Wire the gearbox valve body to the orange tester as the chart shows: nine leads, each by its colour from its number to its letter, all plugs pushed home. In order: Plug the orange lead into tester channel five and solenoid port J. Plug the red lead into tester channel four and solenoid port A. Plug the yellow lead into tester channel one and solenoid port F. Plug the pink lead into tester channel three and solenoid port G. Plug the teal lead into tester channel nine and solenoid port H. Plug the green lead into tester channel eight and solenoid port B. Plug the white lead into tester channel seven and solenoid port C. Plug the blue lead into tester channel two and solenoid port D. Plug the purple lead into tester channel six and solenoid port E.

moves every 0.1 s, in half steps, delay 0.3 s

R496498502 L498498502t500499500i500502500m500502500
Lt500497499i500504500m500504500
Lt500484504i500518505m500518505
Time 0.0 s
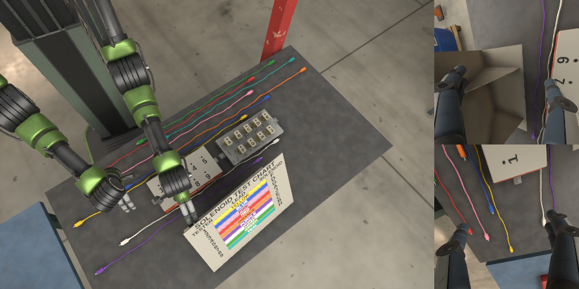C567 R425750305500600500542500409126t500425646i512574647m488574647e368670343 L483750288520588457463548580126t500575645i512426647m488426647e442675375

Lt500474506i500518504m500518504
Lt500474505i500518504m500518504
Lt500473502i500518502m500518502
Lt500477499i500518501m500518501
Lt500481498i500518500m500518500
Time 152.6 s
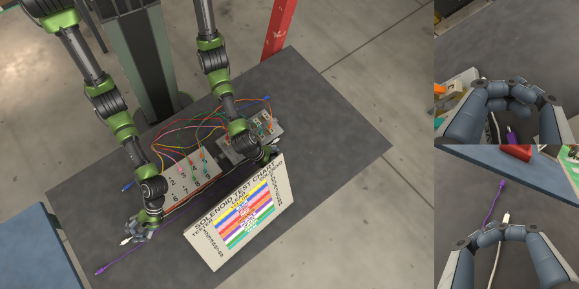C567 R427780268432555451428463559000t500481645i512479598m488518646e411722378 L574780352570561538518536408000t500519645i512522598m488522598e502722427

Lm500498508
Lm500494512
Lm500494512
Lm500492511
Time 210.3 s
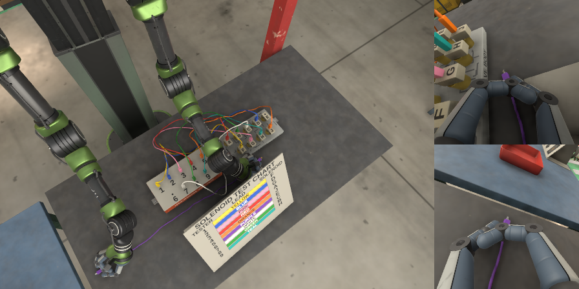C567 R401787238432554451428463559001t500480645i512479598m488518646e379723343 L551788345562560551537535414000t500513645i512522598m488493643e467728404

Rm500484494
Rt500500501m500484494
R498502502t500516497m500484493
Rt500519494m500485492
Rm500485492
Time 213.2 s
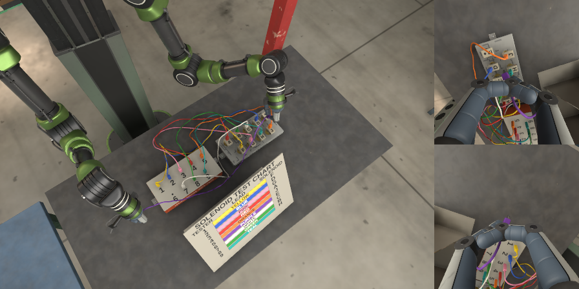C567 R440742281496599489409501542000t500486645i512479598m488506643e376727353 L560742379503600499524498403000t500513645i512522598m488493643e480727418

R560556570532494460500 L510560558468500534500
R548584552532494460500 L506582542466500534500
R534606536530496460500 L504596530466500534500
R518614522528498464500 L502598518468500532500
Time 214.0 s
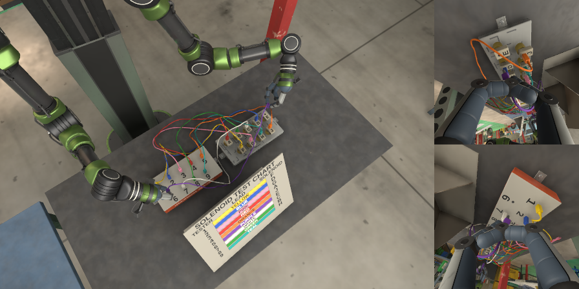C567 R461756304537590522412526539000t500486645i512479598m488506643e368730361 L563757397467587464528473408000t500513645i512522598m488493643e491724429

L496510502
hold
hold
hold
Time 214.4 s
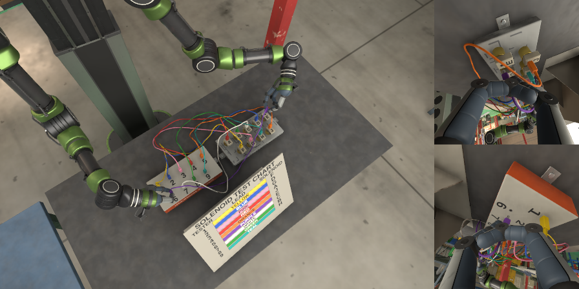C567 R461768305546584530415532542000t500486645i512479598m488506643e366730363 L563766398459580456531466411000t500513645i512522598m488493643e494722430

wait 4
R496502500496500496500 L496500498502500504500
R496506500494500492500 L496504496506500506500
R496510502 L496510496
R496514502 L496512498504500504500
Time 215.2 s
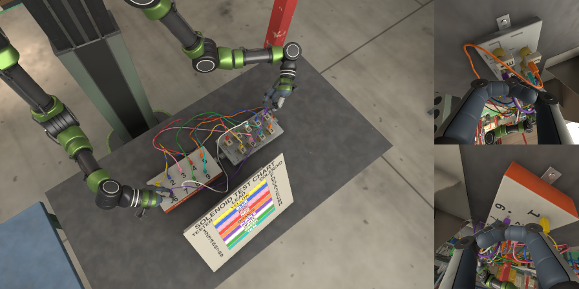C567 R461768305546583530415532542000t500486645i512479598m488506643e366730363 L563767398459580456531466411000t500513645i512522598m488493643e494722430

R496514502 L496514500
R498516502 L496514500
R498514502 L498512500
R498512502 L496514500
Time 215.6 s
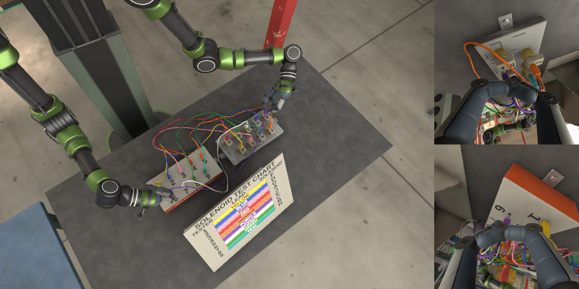C567 R461770305549583528416536541000t500486645i512479598m488506643e365731364 L563769397457579458532470410000t500513645i512522598m488493643e495722430

hold
R500508500
hold
hold
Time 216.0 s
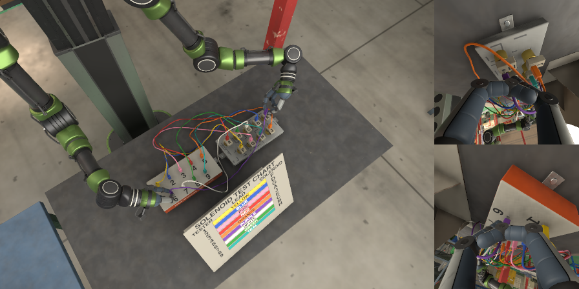C567 R461772305550582527417536541000t500486645i512479598m488506643e364731364 L563770397456579458532469410000t500513645i512522598m488493642e496721430

hold
L496500500
L498492500
hold
R498504502
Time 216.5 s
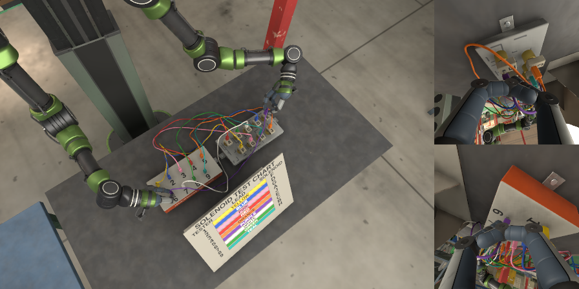C567 R461772305550582528417536541000t500486645i512479598m488506643e365731364 L563770398456579457532469410000t500514645i512522598m488493642e496721430

L498502500
L496508500
L496512500
L496514500
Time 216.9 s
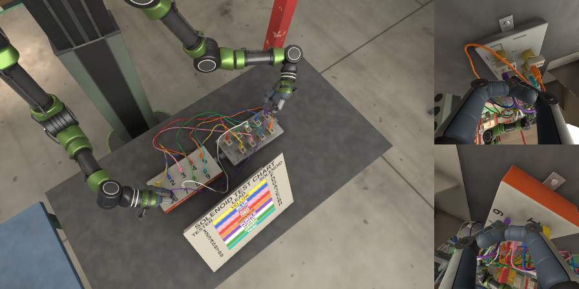C567 R461772305549582528417536542000t500486645i512479598m488506643e365731364 L563769397456579458532470410000t500513645i512522598m488493642e496722430

hold
hold
hold
R500506502496500504500 L496512502486500500500
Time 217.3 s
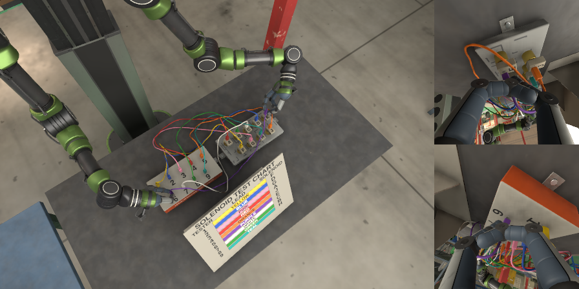C567 R461772305550582528417536542000t500486645i512479598m488506643e365731364 L563770397456579458532470410000t500513645i512522598m488493642e496721430

R502510504494500508500 L496518506476500498500
R502516504 L494524506476500498500
R500520504496500506500 L494524502
L496520500494500500500
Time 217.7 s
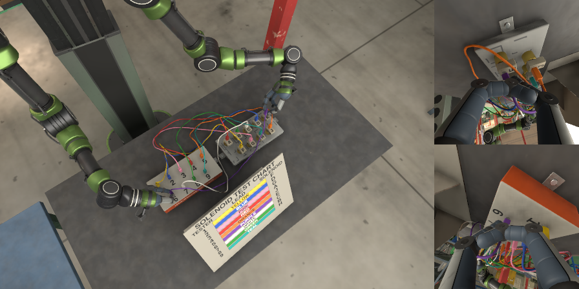C567 R461772305549583527416536541000t500486645i512479598m488506643e365731364 L563771398456578455532467411000t500513645i512522598m488493642e496721430

L496516498
R500508502 L496512498
R500504504 L496508498
L496506498
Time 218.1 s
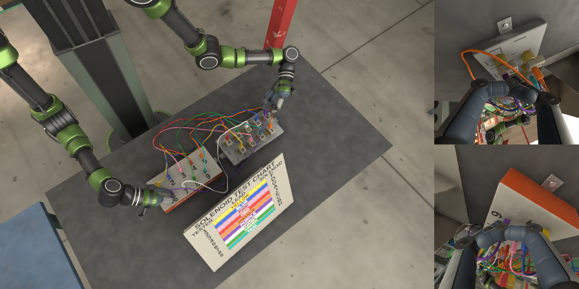C567 R461774305547585525416535541000t500486645i512479598m488506643e365730364 L563772398457574448532459415000t500515645i512522598m488494642e498720432

hold
hold
hold
Lt500506500m500489502
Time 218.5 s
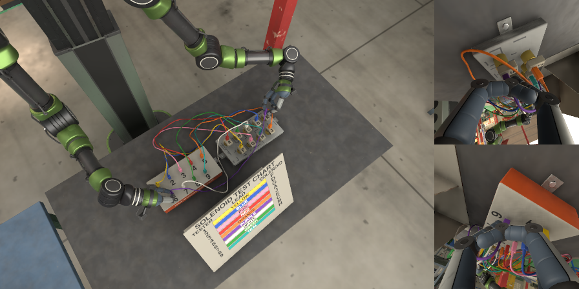C567 R461774305547585525415535541000t500486645i512479598m488506643e365731364 L563772398457574448532459415000t500515645i512522598m488494642e498720432

Lt500509500m500490501
Lt500511500
Lt500506500m500488502
Lt500499500m500494503
Lt500495500m500498503
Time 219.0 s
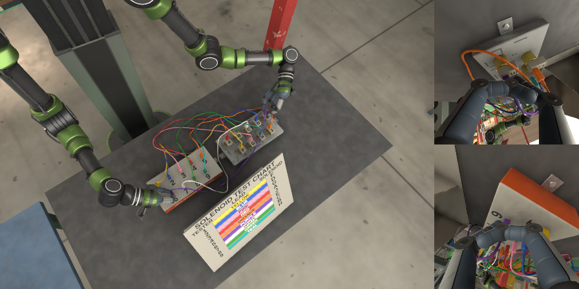C567 R461774305547585525415535541000t500486645i512479598m488506643e365731364 L563774398457574449532459414000t500520645i512522598m488487643e498721432

hold
hold
hold
hold
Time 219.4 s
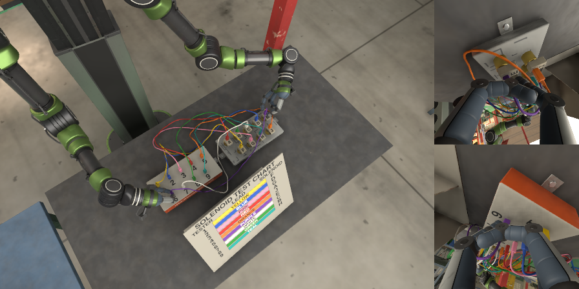C567 R461774305547585525415535541000t500486645i512479598m488506643e365731364 L563773398457574449532459414003t500521645i512522598m488480646e497721432

Rt500496500m500504500
Rt500493500m500508500
Rt500491500m500507499
Rt500492500m500509500
R498498500t500499500m500508502
Rt500503500m500505504
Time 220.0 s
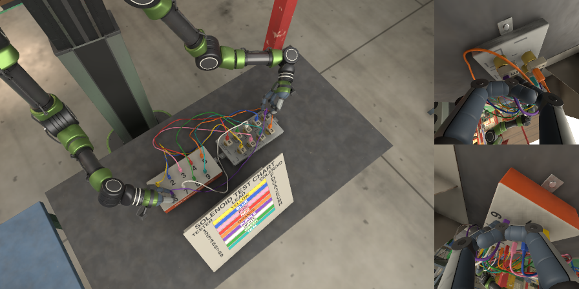C567 R461774305546585525415534541000t500481645i512479598m488510643e365731364 L563773398457574449532459414001t500519645i512522598m488481646e497721432

Rt500505500m500502503
Rm500500502
hold
hold
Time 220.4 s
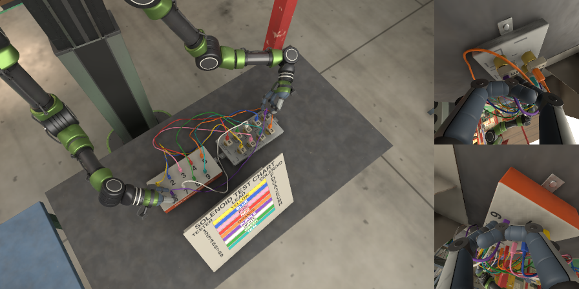C567 R461774305546585525415534540003t500479645i512479598m488519645e365731365 L563773398457574449532459414001t500519645i512522598m488481646e497721432

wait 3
R496498500
hold
hold
R494492494 L504494506500498500500
R490482484 L514486512500496500500
R480462468498502498500 L530470522502492502500
R472440460498504498500 L540456530502490502500
R466414480498506498500 L532436526502488502500
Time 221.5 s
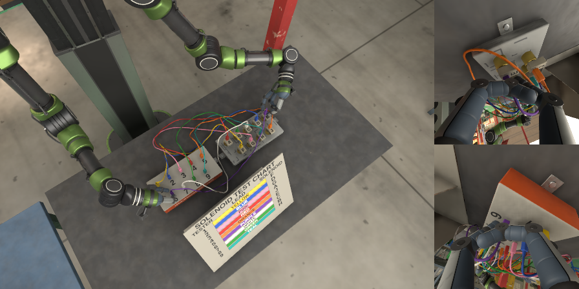C567 R461774305546585525415534540000t500481645i512479598m488518646e365731364 L563773398457574449532459414001t500519645i512522598m488481646e497721432

R466394512498506496500 L514420518500490500500
R462386548498506496500 L490408510498490500500
R456390572498506494500 L472406506498492500500
R446406592 L460408508498492500500
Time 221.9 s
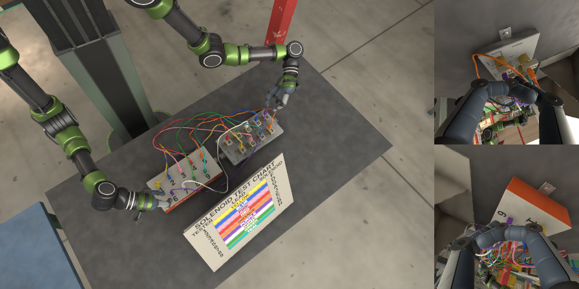C567 R458766300547585524416535542000t500481645i512479598m488518646e365730363 L568768402458574447536460416001t500519645i512522598m488481646e501719434

R434428604500506496500 L456414510
R426458614500506498500 L450430516498494500500
R422482618500508500500 L444446518498494500500
R428500614502508502500 L438468520
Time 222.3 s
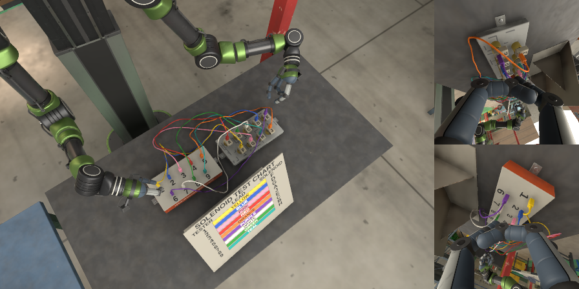C567 R452749309550584520419538544000t500481645i512479598m488518646e358732371 L566754403462574445541460418001t500519645i512522598m488481646e495722434

R436508602504510504500 L438484516500496500500
R452510580504510506500 L448496512
R468508556504508506500 L464502508500498500500
R482504532 L478502504
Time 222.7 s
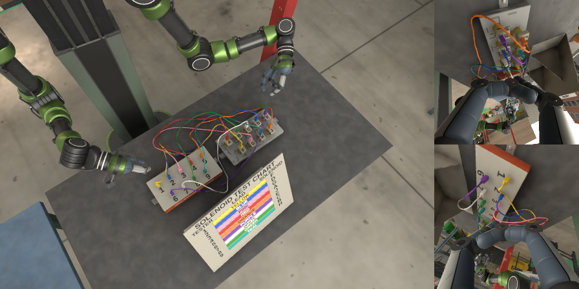C567 R440744327551584518421538547000t500481645i512479598m488518646e345730388 L558744406464574443543459420001t500519645i512522598m488481646e488725434

hold
hold
R498500502502500500500
hold
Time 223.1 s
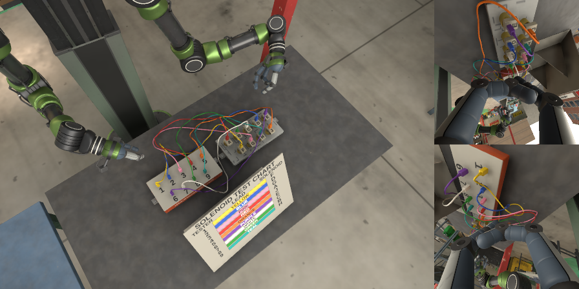C567 R434745337550585517422535552000t500481645i512479598m488518646e335727397 L552744407465574443544459420001t500519645i512522598m488481646e481727433

hold
hold
hold
hold
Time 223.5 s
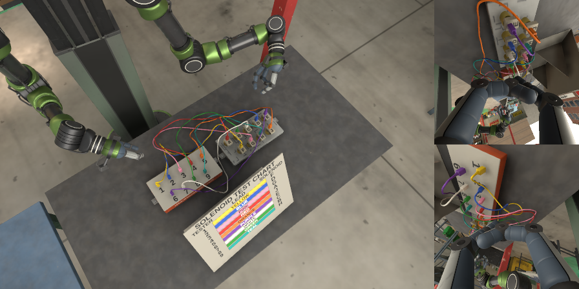C567 R434746338549585518422535552000t500481645i512479598m488518646e334727397 L551744407465574443544459420001t500519645i512522598m488481646e481727433

hold
hold
hold
hold
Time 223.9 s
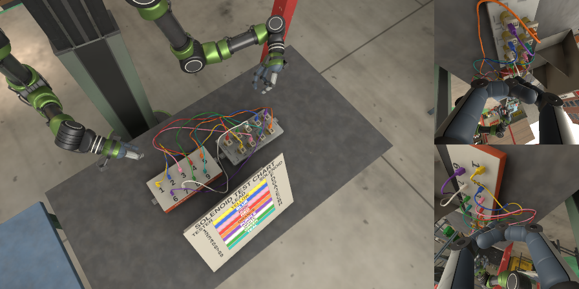C567 R434746338549585518422534552000t500481645i512479598m488518646e335727397 L551744407465574443544459420001t500519645i512522598m488481646e481727433

hold
hold
hold
hold
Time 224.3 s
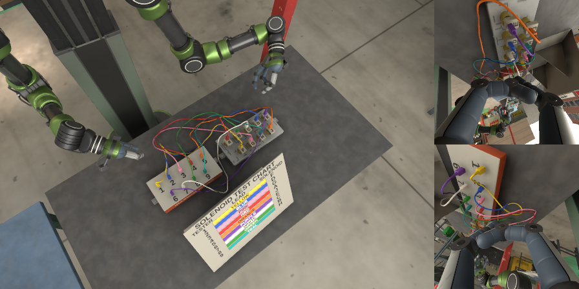C567 R434746338549585518422534552000t500481645i512479598m488518646e335727397 L551744407465574443544459420001t500519645i512522598m488481646e481727433

done
